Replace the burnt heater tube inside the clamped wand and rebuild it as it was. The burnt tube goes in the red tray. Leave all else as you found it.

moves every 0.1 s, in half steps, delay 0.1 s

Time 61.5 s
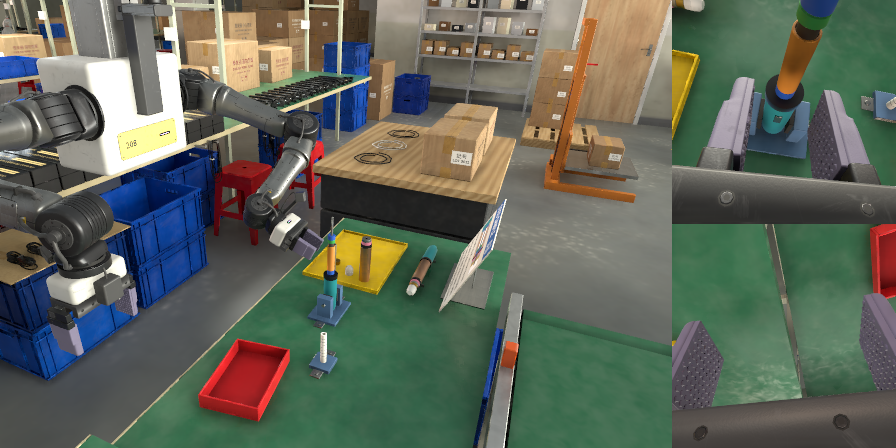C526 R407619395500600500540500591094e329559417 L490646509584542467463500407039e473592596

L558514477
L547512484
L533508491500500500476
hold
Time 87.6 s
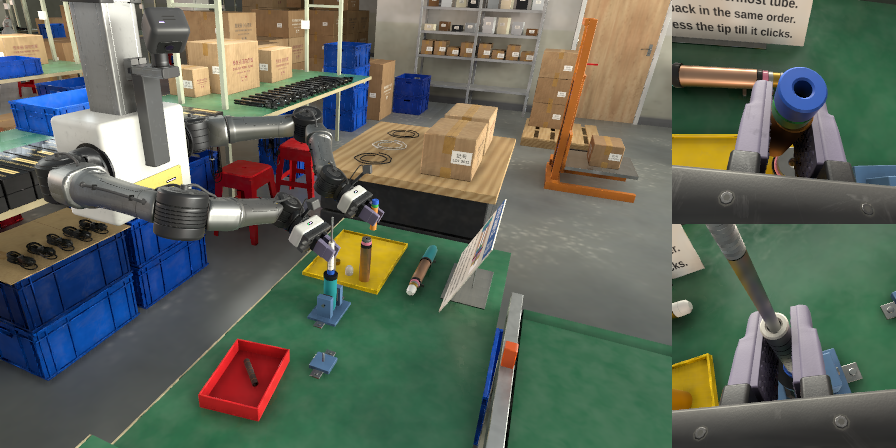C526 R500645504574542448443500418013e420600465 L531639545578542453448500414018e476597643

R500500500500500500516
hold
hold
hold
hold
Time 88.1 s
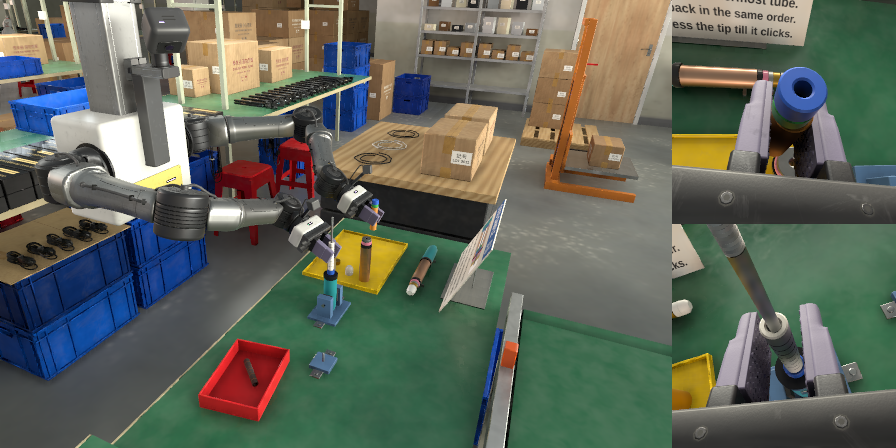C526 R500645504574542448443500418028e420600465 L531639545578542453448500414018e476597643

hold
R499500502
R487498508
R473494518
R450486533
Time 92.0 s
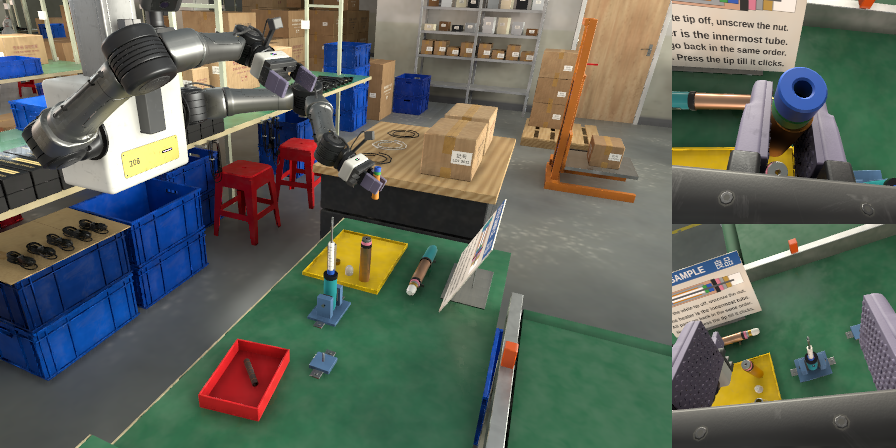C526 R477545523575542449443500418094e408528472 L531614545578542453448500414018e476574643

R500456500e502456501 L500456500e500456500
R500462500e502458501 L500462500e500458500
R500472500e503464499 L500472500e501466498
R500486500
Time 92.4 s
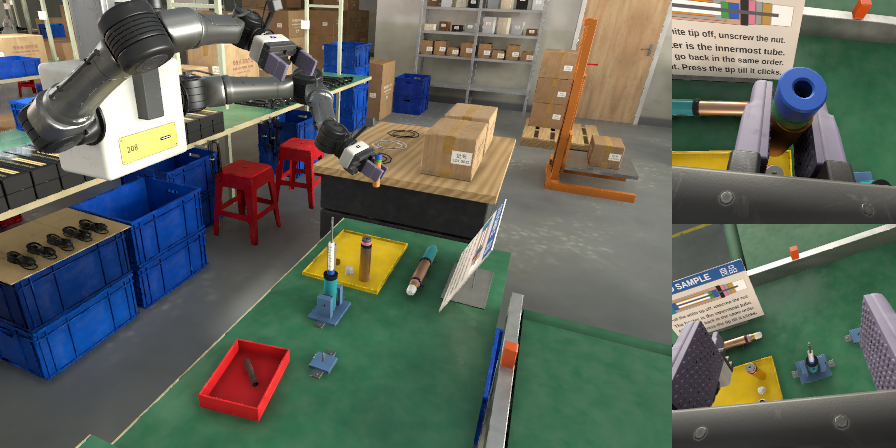C526 R477537523575542448443500418094e408519472 L531606545578542453448500414018e476565643

L500496500
hold
R500498500
hold
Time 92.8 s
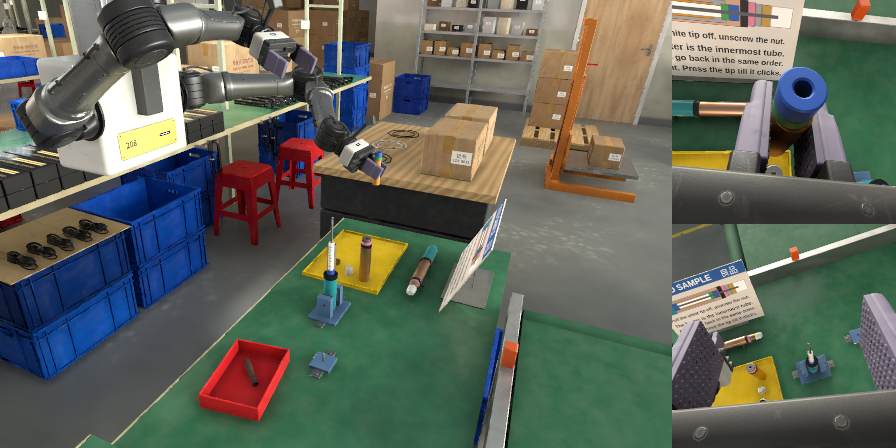C526 R477536523575542449443500418094e408517472 L531605545577542453448500414018e476563643

hold
L496500492
L488500482500498500500
L473502465500496500500
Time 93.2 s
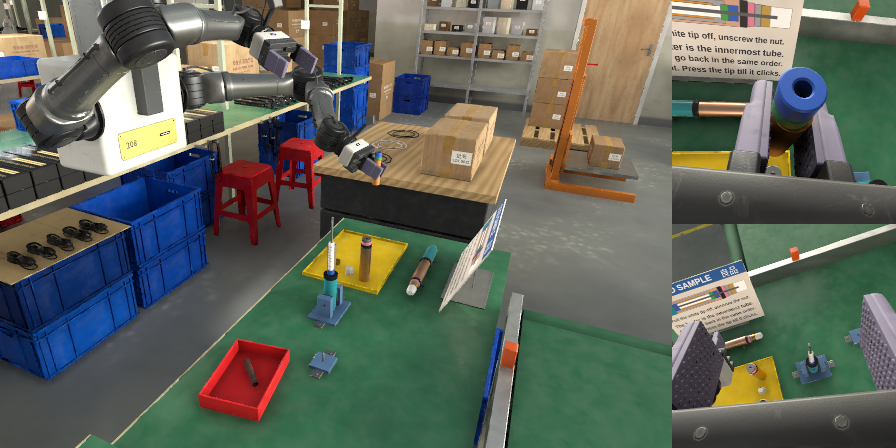C526 R477536523575542449443500418094e408517472 L530605544578542454449500414018e476563642

L462502447500494500500
L452504433500492500500
L448502427500492500500
L446502426500492500500
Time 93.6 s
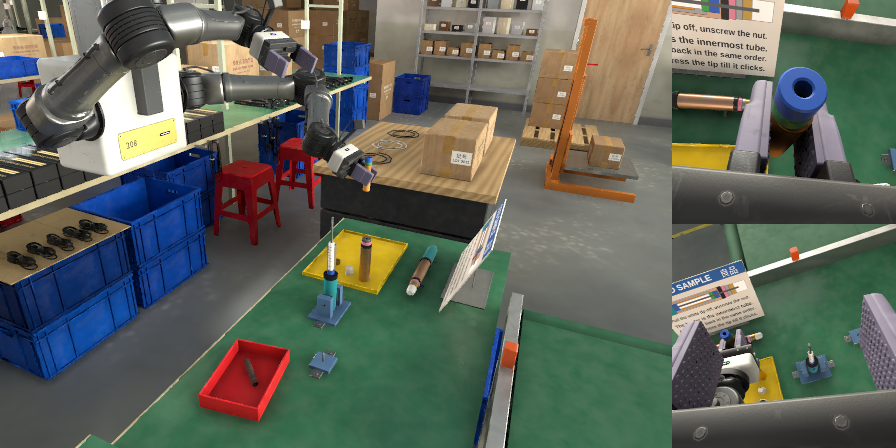C526 R477536523575542448443500418094e408517472 L522606533580542457452500412018e478564633

L446502426500492500500
L446504424500492500500e502506409
L448504425500490500500e498502408
L450504429500492500500
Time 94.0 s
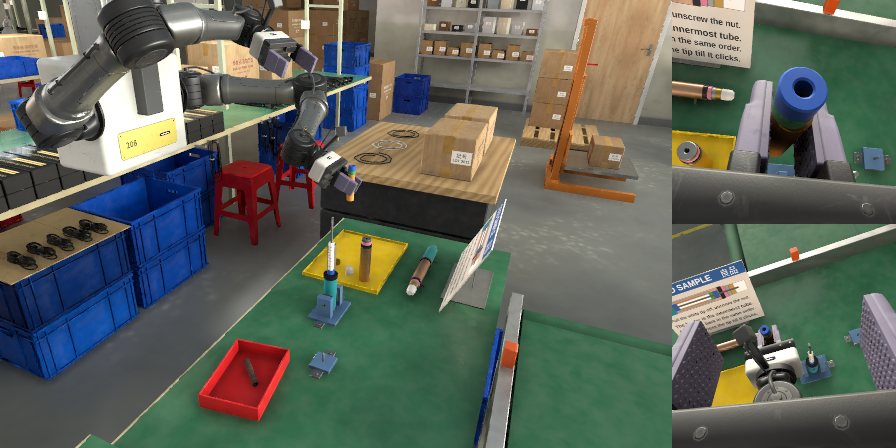C526 R477536523575542448443500418094e408517472 L511606517582542462458500409018e480566616

L452502435500492500500
L462502449
L475502466500496500500
L489500485
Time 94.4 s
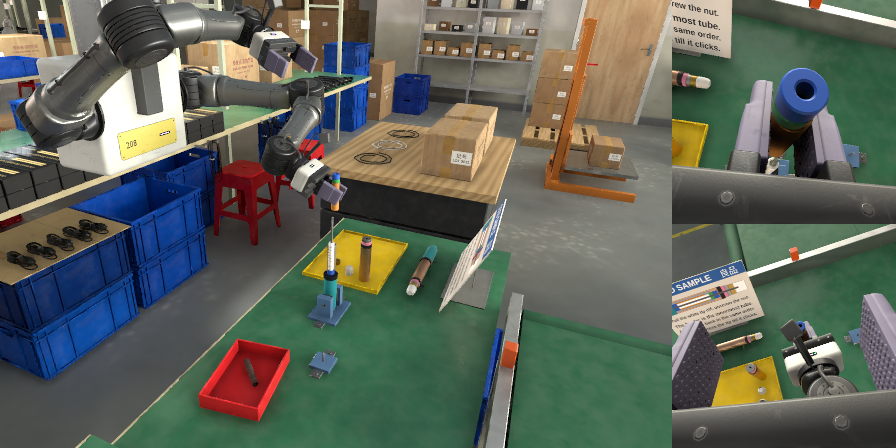C526 R477536522575542448443500418094e408516472 L502607505584542466462500407018e478567600

hold
hold
hold
L500510500
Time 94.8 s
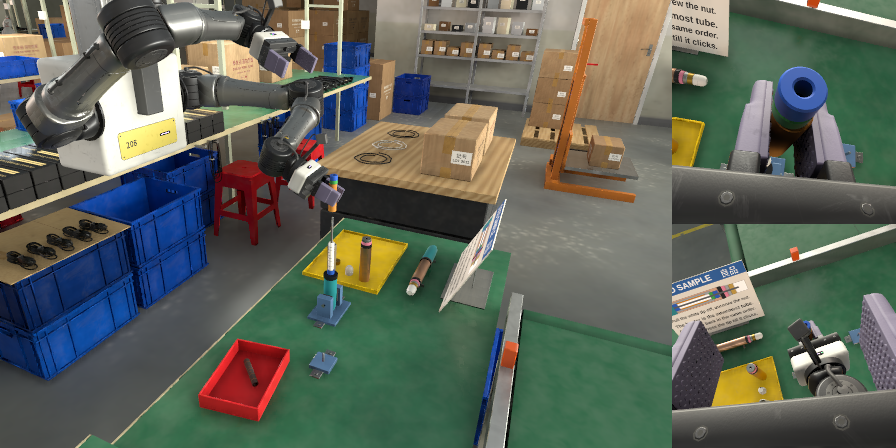C526 R477536523575542449443500418094e408516472 L501607504584542467463500407018e477568597

L498522499
L498546499
L500564500
L500574500
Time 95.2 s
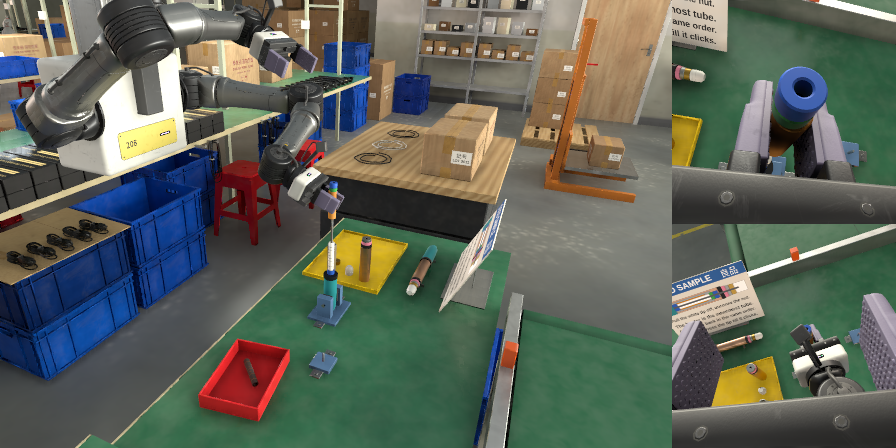C526 R477536523575542448443500418094e408516472 L501613504584542467463500407018e477570597

L500570500
L500556500
L500542500
L500530500
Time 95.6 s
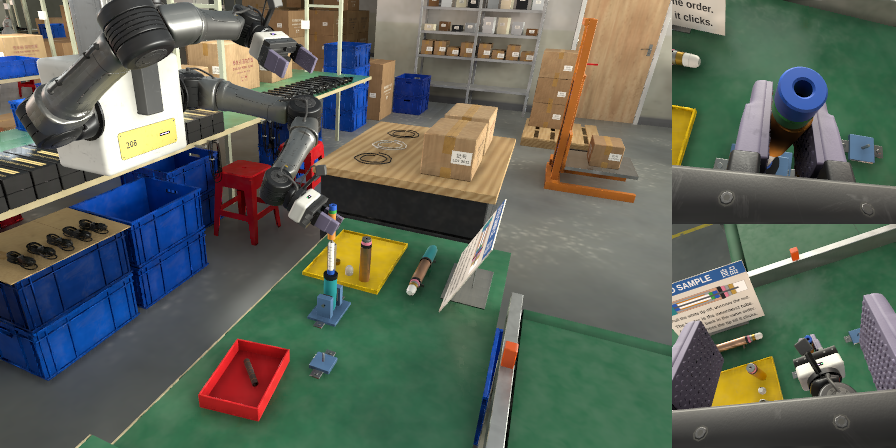C526 R477536523575542448443500418094e408516472 L501627504584542467463500407018e476579595

L500528500e496514495
L500532500e496512495
L500538500
L499552502
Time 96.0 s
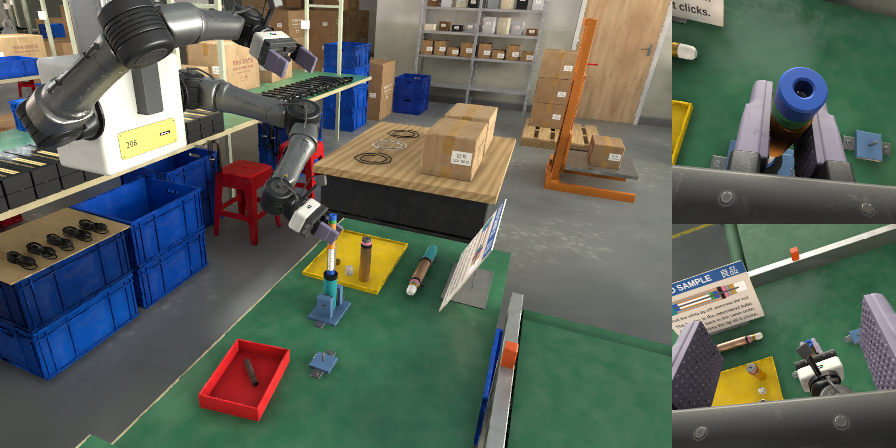C526 R477536523575542448443500418094e408516472 L501633504584542466463500407018e475583594

L499564502
L498558499
L498540499
L500526500
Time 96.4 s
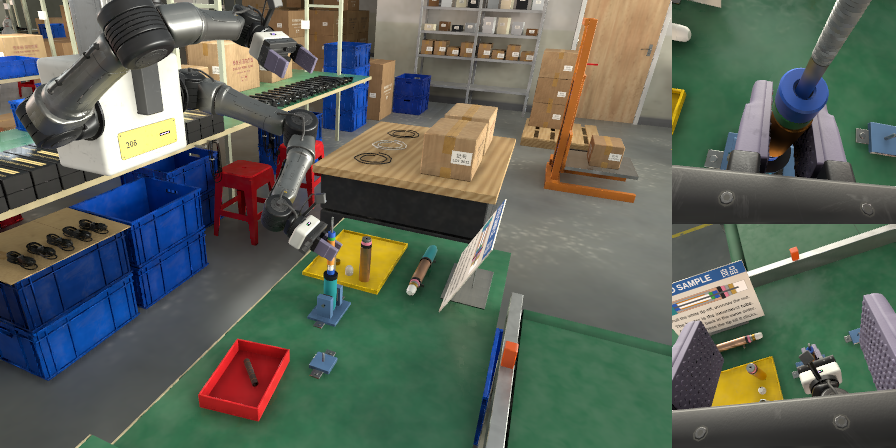C526 R477536523575542448443500418094e408516472 L501646504584542467463500407018e473591592

L500522500
L500514500
hold
hold
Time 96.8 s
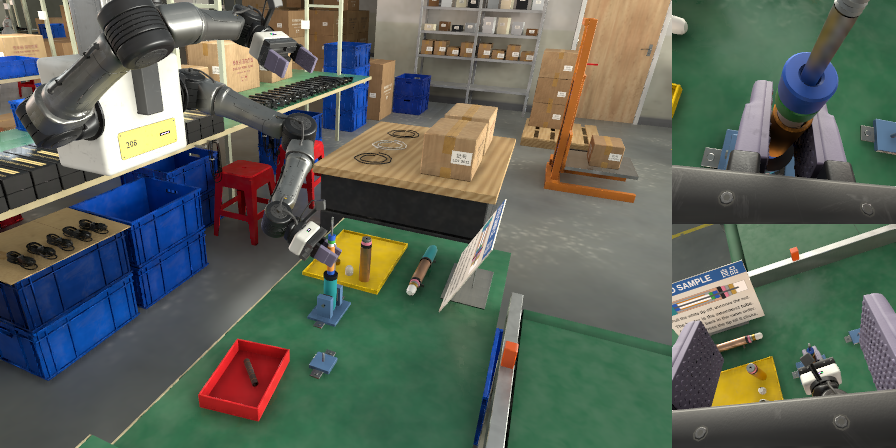C526 R477536523575542449443500418094e408516472 L501648504584542466463500407018e472593592

L499502502500500500517
hold
hold
hold
hold
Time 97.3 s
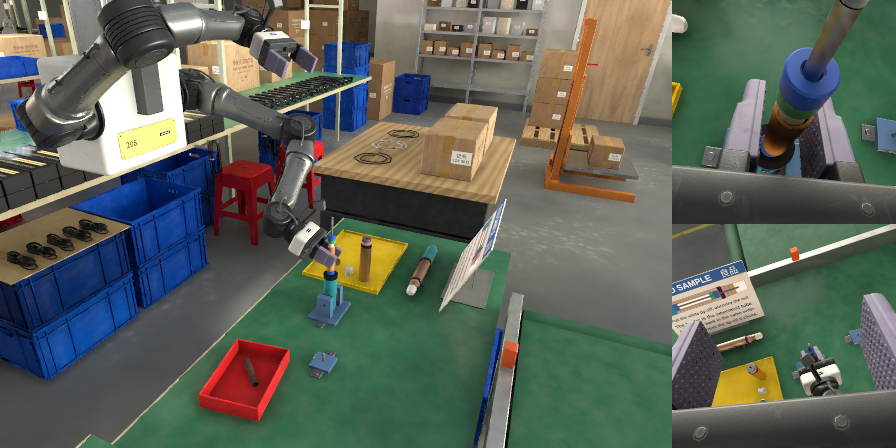C526 R477536523575542449443500418094e408516472 L501649504584542466463500407031e472593592

hold
L493498503
L480494508
L459490518
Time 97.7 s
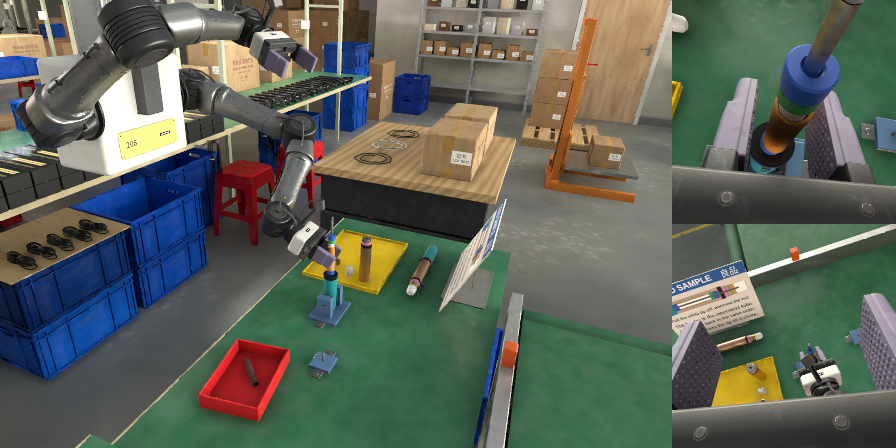C526 R477536523575542449443500418094e408516472 L500648504584542466463500407035e472593592

L435484528e507492515
L431488540500498500516
L449496552500496500500
L479508573500492500500
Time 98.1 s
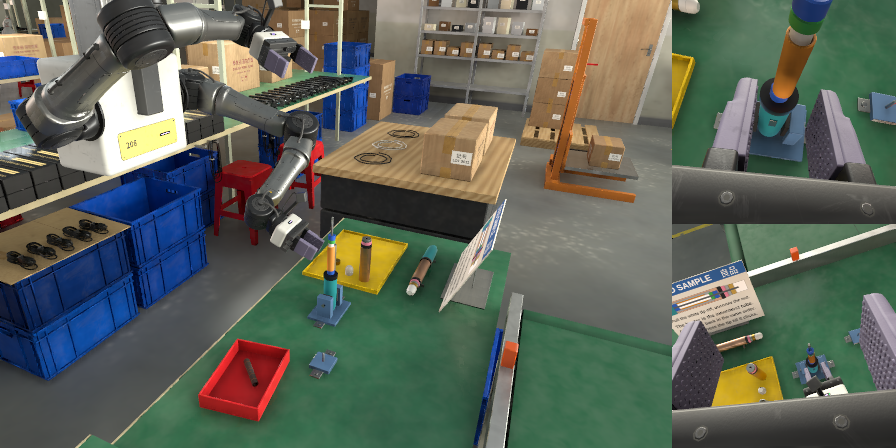C526 R477536522575542449443500418094e408517472 L487646512585542467464500407035e474592597

L502516596500488500500
L516524613500486500500
L519526620500484500500e507502588
L518526617500484500500
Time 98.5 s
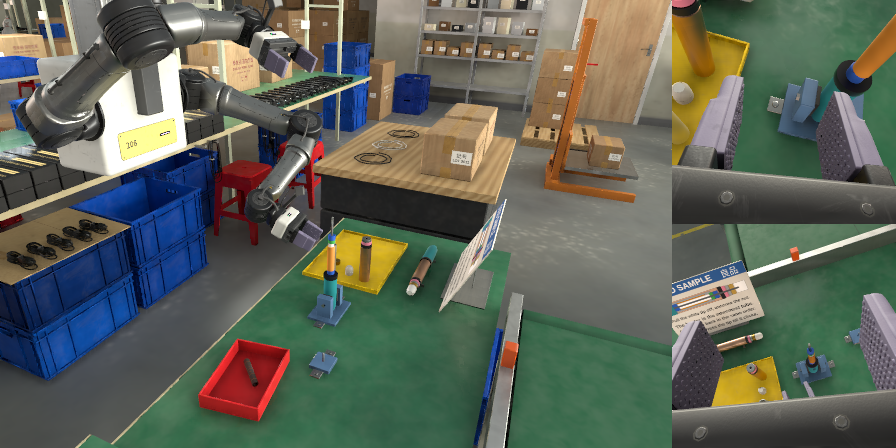C526 R477536523575542449443500418094e408517472 L488649531587542474471500404051e475594609

L518524610500484500500
L522524591500488500500
L531522561500492500500
L538520529
